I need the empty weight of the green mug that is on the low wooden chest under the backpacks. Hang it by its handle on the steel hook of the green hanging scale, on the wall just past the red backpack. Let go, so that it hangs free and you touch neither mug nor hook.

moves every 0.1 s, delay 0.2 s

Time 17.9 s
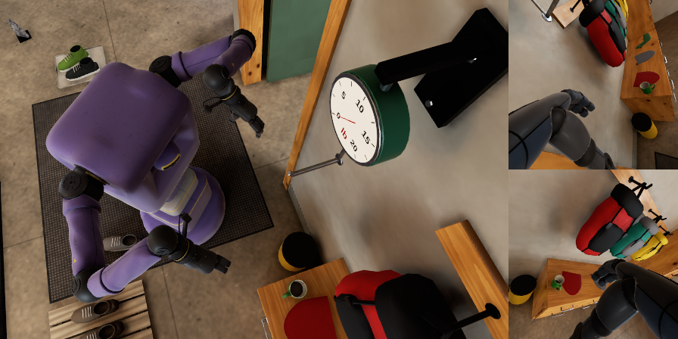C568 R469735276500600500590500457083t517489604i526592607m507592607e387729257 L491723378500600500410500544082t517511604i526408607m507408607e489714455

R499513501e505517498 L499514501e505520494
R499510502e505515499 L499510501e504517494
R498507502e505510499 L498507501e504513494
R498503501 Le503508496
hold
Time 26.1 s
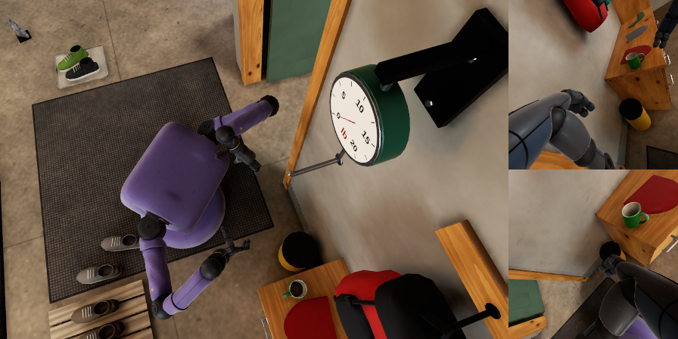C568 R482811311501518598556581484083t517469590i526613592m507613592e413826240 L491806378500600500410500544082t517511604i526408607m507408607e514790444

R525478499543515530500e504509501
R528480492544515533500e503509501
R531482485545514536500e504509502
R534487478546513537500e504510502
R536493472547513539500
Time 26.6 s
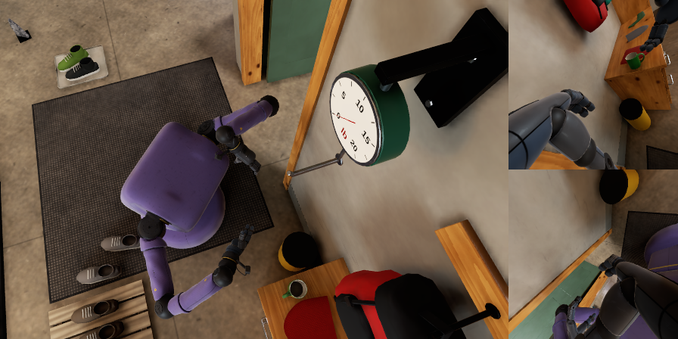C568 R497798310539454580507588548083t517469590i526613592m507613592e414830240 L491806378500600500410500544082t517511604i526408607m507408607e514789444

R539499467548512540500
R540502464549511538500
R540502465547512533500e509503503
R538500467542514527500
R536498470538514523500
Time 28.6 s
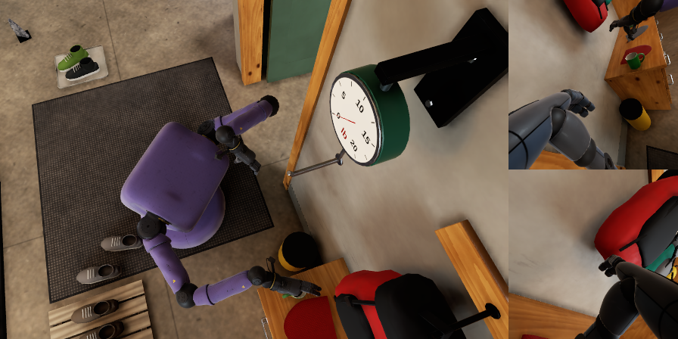C568 R548829257552583480578444471083t517469590i526613592m507613592e436824251 L491806378500600500410500544082t517511604i526408607m507408607e514790444

R488517500515515512500e509495507 L499500500
R488516502513515511500e509496507
R488514503511514510500e508496507
R488511502509512509500e507496506
R488509503508511508500e506497505
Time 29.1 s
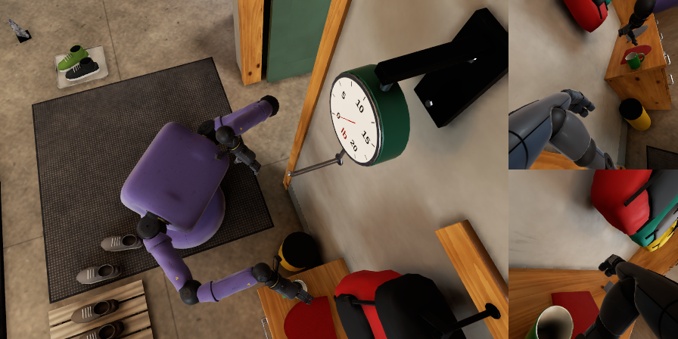C568 R541840257528596494574475437083t517469590i526613592m507613592e439821254 L491807378500600500410500544082t517511604i526408607m507408607e514790444

R489508503507510507500e506498505
R490505503506509506500e506498505
R491504503505507505500e504498504
R492504502503506505500
R494502502502505504500
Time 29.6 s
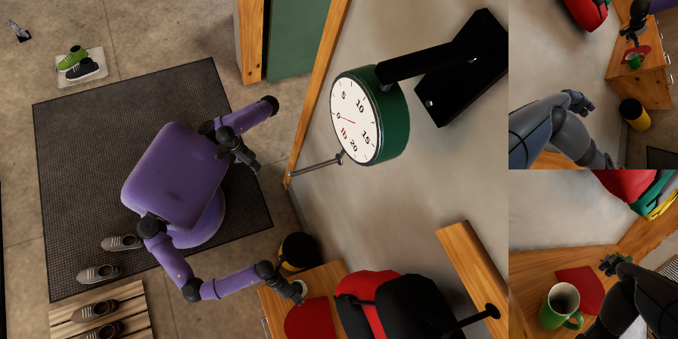C568 R535844259515599504562494422083t517469590i526613592m507613592e441819255 L491806378500600500410500544082t517511604i526408607m507408607e514790444

R496501502502503502500
R497501501501501501500
hold
hold
hold
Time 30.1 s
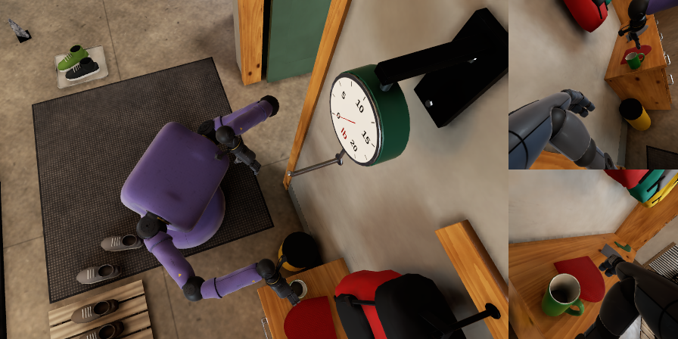C568 R533846259510599506557499418083t517469590i526613592m507613592e442819256 L491806378500600500410500544082t517511604i526408607m507408607e514790444

hold
hold
R498499501
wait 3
R503501500500502500500
R508503499500503500500
R514506497501504500500
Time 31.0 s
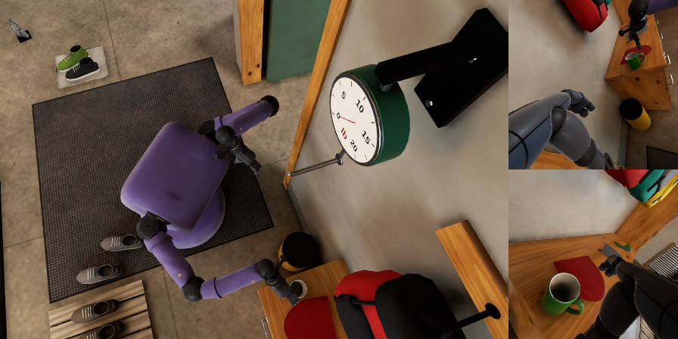C568 R533846259510599506557499418083t517469590i526613592m507613592e442819256 L491806378500600500410500544082t517511604i526408607m507408607e514790444

R518507496501505499500
R520508496501505499500
R520508496500505499500
R516506497500504499500
R509503498500503499500
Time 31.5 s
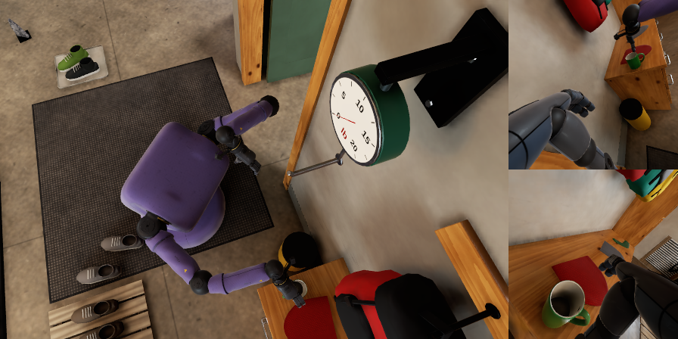C568 R542850257511599507550501413083t517469590i526613592m507613592e451820265 L491806378500600500410500544082t517511604i526408607m507408607e514790444

R503501499
hold
hold
hold
R500505501t500506506i500488509m500488509
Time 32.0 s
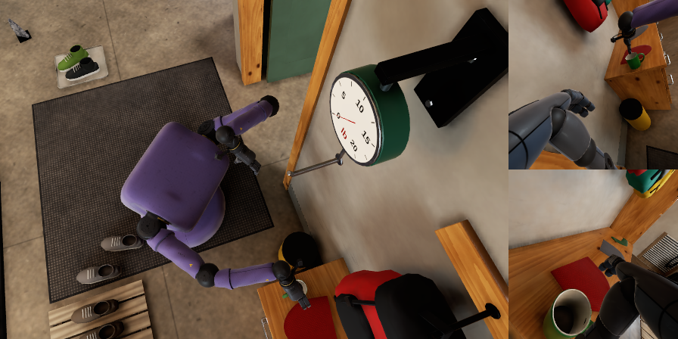C568 R546851257512599507547500412083t517469590i526613592m507613592e454820268 L491806378500600500410500544082t517511604i526408607m507408607e514790444

R501512501t500511509
R502520502i500488509m500488509
R502526503t500507505i500488507m500488507
R502529503500499499500t500504503i500488506m500488506
R502528503t500503502i500488504m500488504e503512503
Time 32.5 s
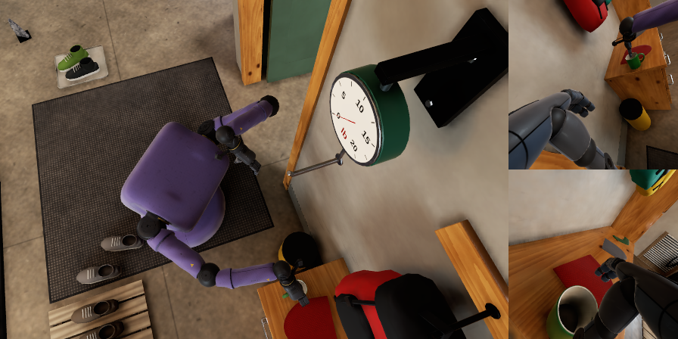C568 R548859257512599507547500412083t517479599i526599602m507599602e454824269 L491806378500600500410500544082t517511604i526408607m507408607e514790444

R501521501t500505502i500489502m500489502
R501512501t500506504i500488501m500488501
R500506501t500508503i500489500m500489500
Rt499509504i500501500m500501500
R498501502t500503501i500497500m500499500
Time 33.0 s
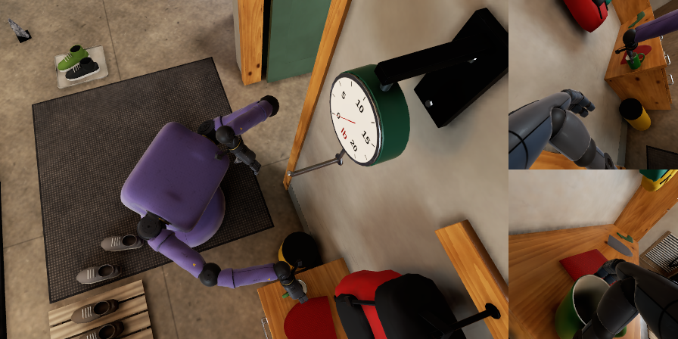C568 R549869258513599507547500412079t517488603i526582607m507582607e455828270 L491806378500600500410500544082t517511604i526408607m507408607e514790444

Rt500515503i500488500m500494500
Rt500526503i500477498m500486500
Rt500530503i500475498m500485500
Ri500475498
Ri500475497
hold
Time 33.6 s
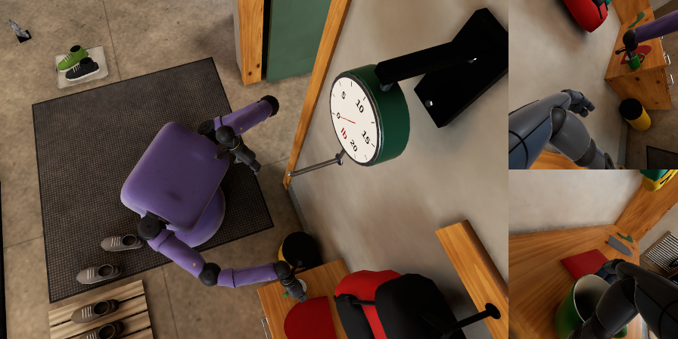C568 R549869258513599507548500412073t518494605i526582607m507582607e455828270 L491806378500600500410500544082t517511604i526408607m507408607e514790444

hold
R498496500 L503500504500502500500e501505509
R497490502 L508500508500505500500e500508519
R496481505 L514499513500507500500e498511528
R494473507 L519499517500510499500e495515537
R493466508500499500500 L526500522500513500500e494524544
R492461510499498501500 L531500526500515500500e494531543
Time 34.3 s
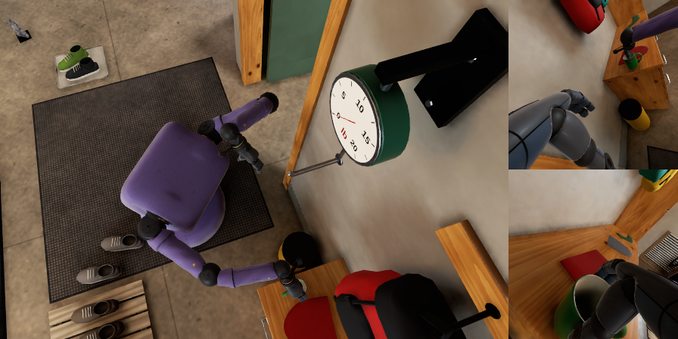C568 R548865260512599507548500412072t518494605i526582607m507582607e454825269 L496806382500600500414499551082t517511604i526408607m507408607e512794456

R488458516498495502500 L535500529500517500500
R485461520497491503500 L536499531500518499500
R484475520496487505500t498524502i500475497m500486500 L536500530501517499500
R485487519495485505500 L533500527501516499500
R485493519495484505500 L527500523500514499500
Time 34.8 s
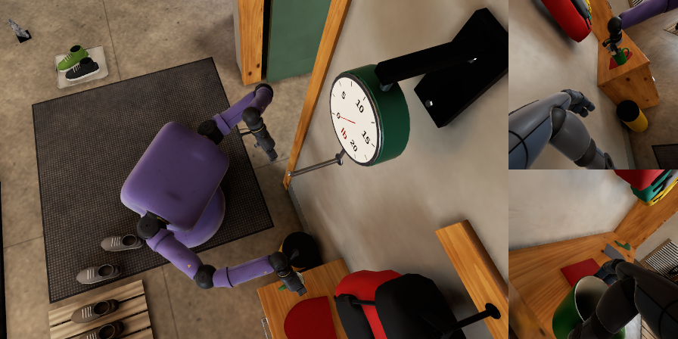C568 R542845267508600504556499417072t518494605i526582607m507582607e451817266 L514806397499600500433500574082t517511604i526408607m507408607e507809476

R485495518495484506500 L521500518500511500500
R486496518495484506500 L514500513501508500500
R486497518495484506500 L509500508501505499500
R486496519495484506500 L504499504500503499500
R485496518495484505500e497495497
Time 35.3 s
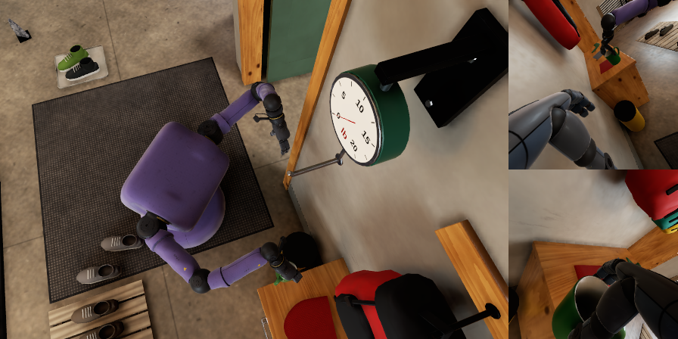C568 R535843277498600495579498438072t518494605i526581607m507582607e448815262 L527807407499600500450500587082t517511604i526408607m507408607e504814481

R485496518495484505500e496494497
R486496518495484506500
R486496519495484506500
R486496519495484505500
R485496518495485505500
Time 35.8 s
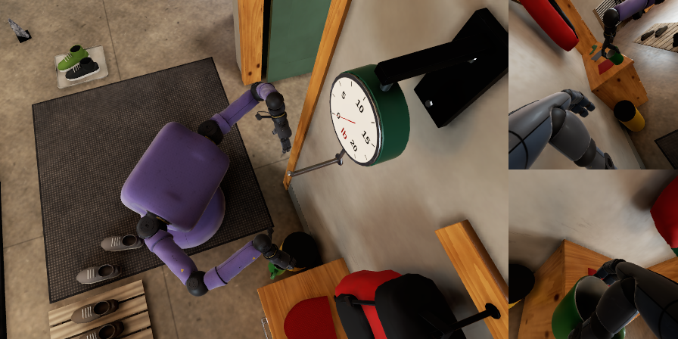C568 R527841286491598484594503465072t518494605i526581607m507582607e446813261 L527806408500600500452500588082t517511604i526408607m507408607e504814481

R485496518495485506500
R485496518495484506500
R486496519495484506500t497524502
R486496519495484506500
R485496519495484505500
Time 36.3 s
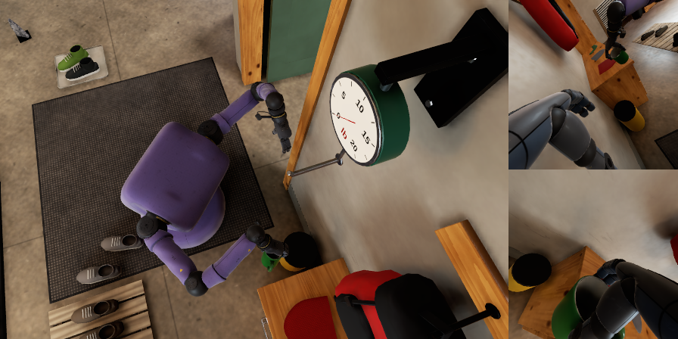C568 R519840296488595471599511494072t518494605i526581607m507582607e445811261 L527807408500600500452500588082t517511604i526408607m507408607e504814481

R485496518495484505500e501494503
R485496518495484505500e502493504
R485497519495484506500
R485497519495484506500
R485496518494484505500
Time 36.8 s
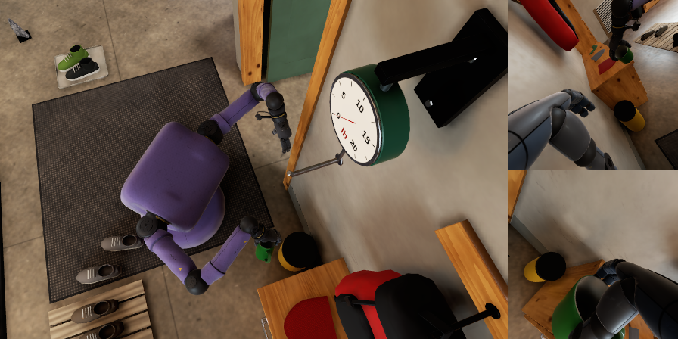C568 R512838305490591459595521522072t518494605i526581607m507582607e446808262 L527807408500600500452500588082t517511604i526408607m507408607e504815481

R485496518494485505500
R485497519495485506500t496523502
R485497518495484506500
R485496517495485505500
R486496516496486504500
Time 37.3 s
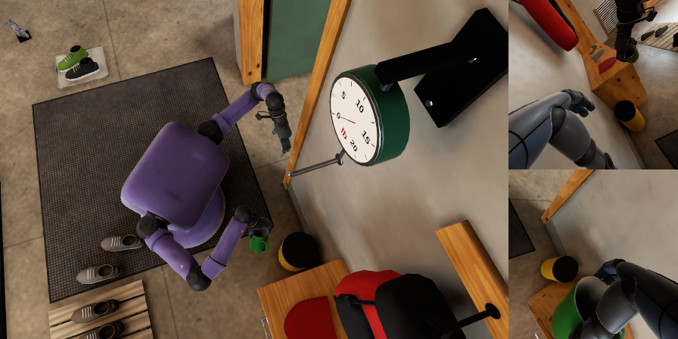C568 R504837315494585447582534546072t517494605i526581607m507582607e448806266 L527807408500600500452500588082t517511604i526408607m507408607e504814481

R489497513496489504500
R491498510497491503500
R493498507498494502500
R495498505498496501500e500496502
hold
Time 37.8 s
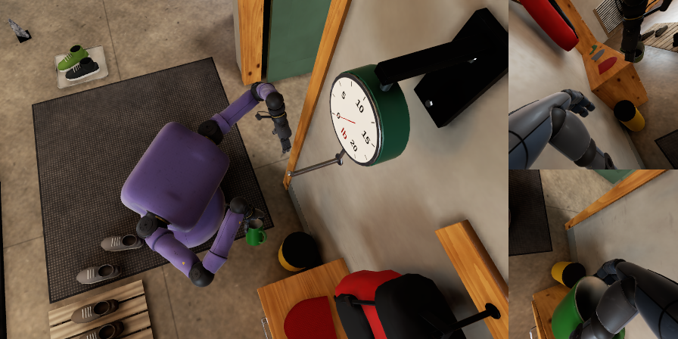C568 R498836322501581441567543560072t517494605i526582607m507582607e450804269 L527807408500600500452500588082t517511604i526408607m507408607e504814481

hold
R499499500500500500500
hold
R498499500
hold
L498499499
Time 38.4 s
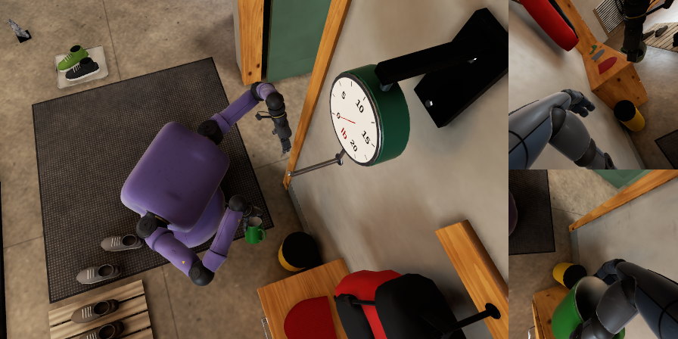C568 R498836323502580440565544562072t517494605i526582607m507582607e450803269 L527807408500600500452500588082t517511604i526408607m507408607e504814481

L497498499
hold
Rt498522502
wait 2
R499498500 L498498500
R498495500 L498495500
R498490500e500500502 L498491500e501494498
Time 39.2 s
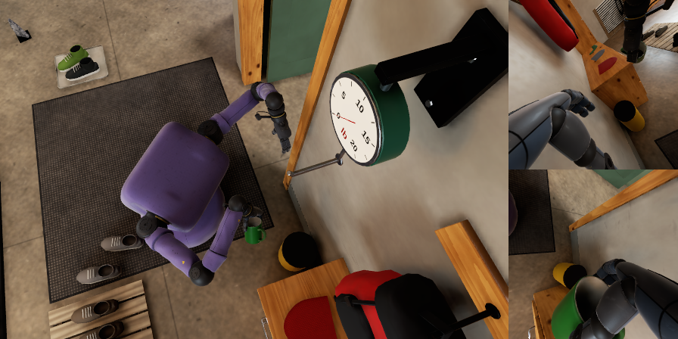C568 R498836323502580440565544562072t517494605i526581607m507581607e450803269 L527806408500600500452500588082t517511604i526408607m507408607e504814480

R498486500e499498504 L497488501e499491498
R498483501e497493505 L497484501e499488497
R498481501499500499500e495488505 L498482500e499485496
R498479500e494486506 L499479499e499482495
R498474500e493483506 L498475500500500499500e498480495
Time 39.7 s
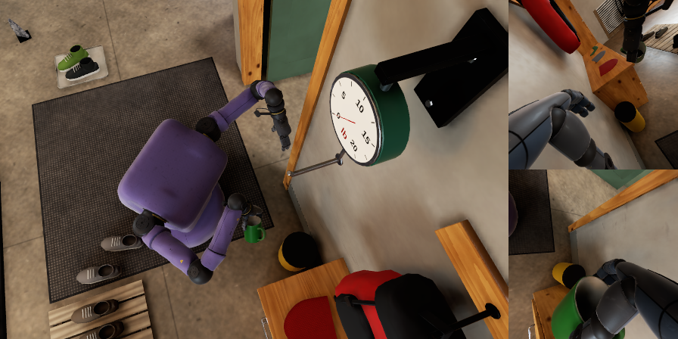C568 R497828323502580440565544561072t517494605i526581607m507581607e449799271 L526799408500600500452500588082t517511604i526408607m507408607e504808479

R499471500e493481507 L497471500e499478493
R499474500e493481507 L498474500e498479494
R498476500e493481506 L499476500e497479496
R498477500e494483506 L499478500e497481496
R499478500e494483506 L498479500e497481496
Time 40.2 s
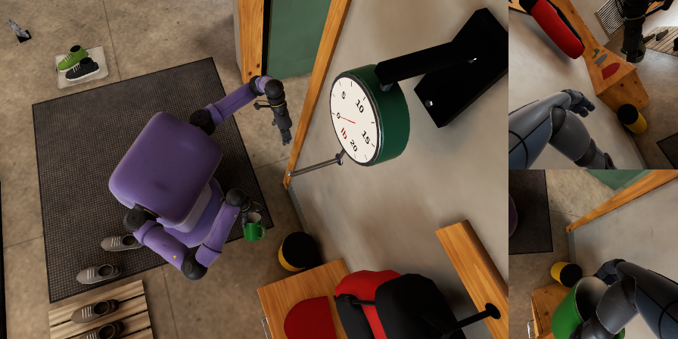C568 R497814323502580440566544561072t517494605i526581607m507581607e444788274 L526785408501600500452501588082t517511604i526408607m507408607e502796477

R499479500e494483506 L498480500e496481497
R498479500e494483506 L499479500e496481497
R499479500e494482506 L499480499e496481497
R499480500e494482506 L498480499e496481497
R499479500e494482506 L499479500e497481496
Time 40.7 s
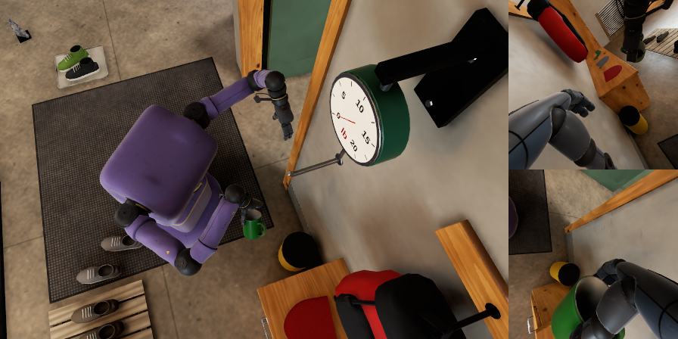C568 R497803323502580440565544561072t517494605i526581607m507581607e441779278 L526774408501600500452501588082t517511604i526408607m507408607e500785476

R498478500e494482506 L499479500e497481496
R498479500e494482506 L498480500e496481497
R499478500t498521502m500486500e494481507 L498478500e496479497
R499476500e495480507 L499477499e496478496
R499479500e495483506 L499480499e497480496
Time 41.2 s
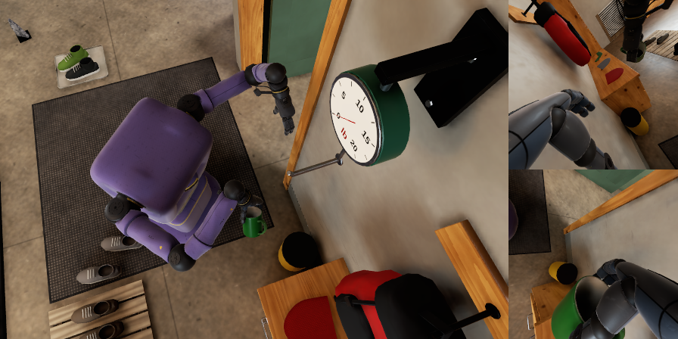C568 R497792323502580440565544561072t517494605i526581607m507581607e437768281 L526763408501600500452501588082t517511604i526408607m507408607e497774475

R499480499e496483506 L499480500e497481496
R498480500e496484506 L499481500e497482496
R498479500e496483506 L498479500e497481496
R499481500e496484506 L498481499e497482496
R499480499e496483506 L499481499e497481496
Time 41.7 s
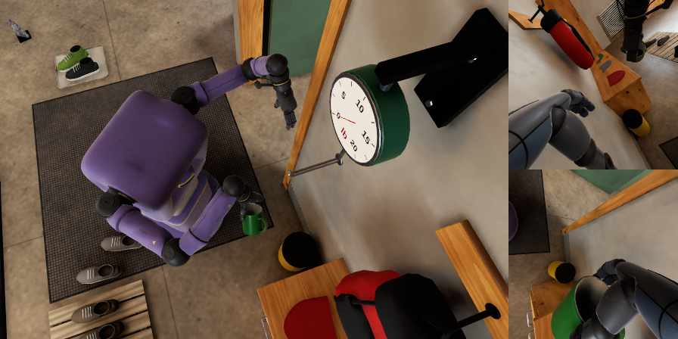C568 R497781323502580440565544562072t517494605i526581607m507581607e435759284 L526752408501600500452501588082t517511604i526408607m507408607e495764474

R498480499e496483506 L499481500e497481496
R498479500e496482506 L498480500e497480496
R499479500e497482507 L498480499e497480495
R499479500e497481507 L499479499e497479495
R499479500e497481507 L499479500e497479496
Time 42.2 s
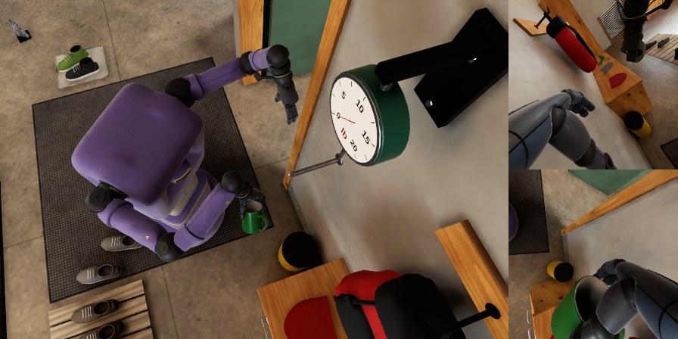C568 R497771323502580440565544562072t517494605i526581607m507581607e432749287 L526741408501600500452501588082t517511604i526408607m507408607e493753472

R498480500e497482507 L499480500e498481495
R499478499e497482507 L499479500e498480495
R499477499e497481507 L499478499e497478495
R499478500e498481507 L498478499501500500500e497478494
R499479500e498482507 L499480499e498480494
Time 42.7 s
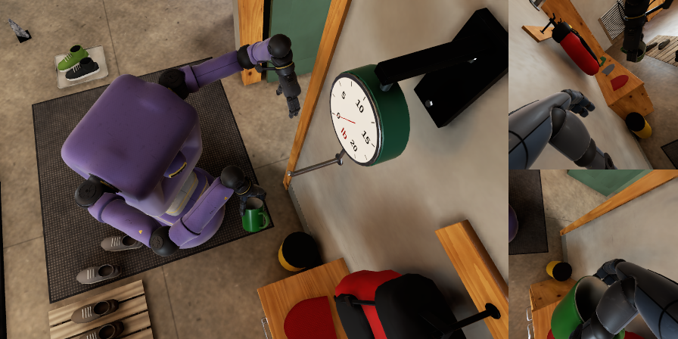C568 R498759323502580440565544561072t517494605i526581607m507581607e430739290 L527730408500600499452501588082t517511604i526408607m507408607e491742471

R499482500e498484506 L499483500e498483496
R498486499t499521502i500476497e498487505 L499486500e498486498
R498490500e499493504 L499490499
R499493500500500500500e502497505 L499493499500500500500
Re502503504
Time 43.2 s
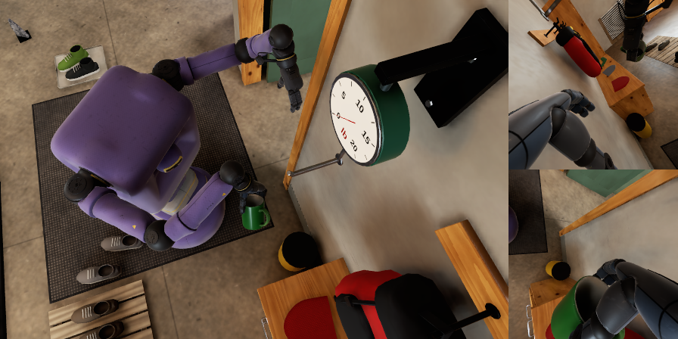C568 R498751323502580440566544561072t518494605i526581607m507581607e429731292 L527722408500600500452500588082t517511604i526408607m507408607e490733470

Le502503494
L497498500
hold
R498497500
hold
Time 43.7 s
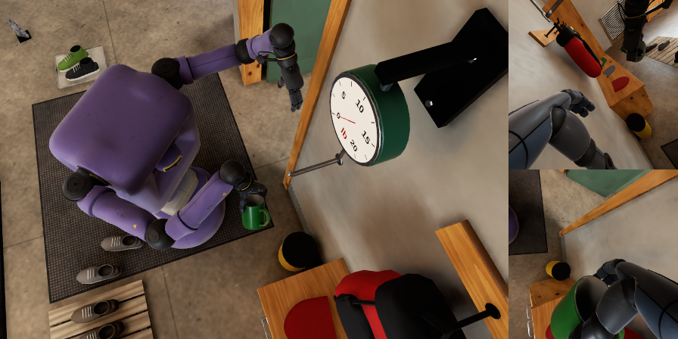C568 R498751323502580440565544562072t518494605i526581607m507581607e429732293 L527722408500600500452500588082t517511604i526408607m507408607e490734468

R498496500 L498497500
R498493500e500495503 L498493500e500494498
R498488500e500492504 L497489499e499490497
R497485500e499489505 L497485500e499487496
R497483500e499486506 L498483500e499485496
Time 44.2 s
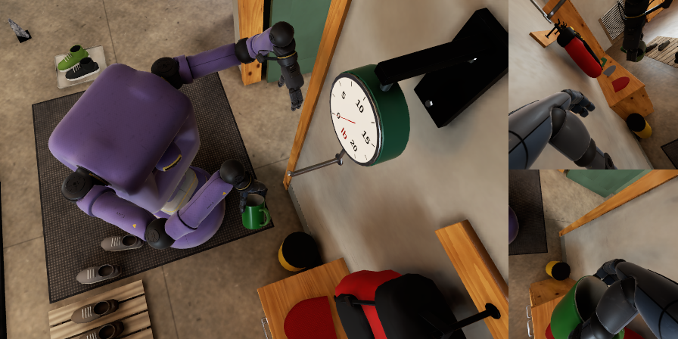C568 R498748323502580440565544562072t518494605i526581607m507581607e429730294 L527719408500600500452500588082t517511604i526408607m507408607e490731468

R498478500e499481506 L498479500e498481496
R498476500e499481507 L498477500e499480494
R498473500e499478508 L498473500e499477493
R498474500e499477507 L498475499e498477495
R498477500e499478506 L498478500e498478497
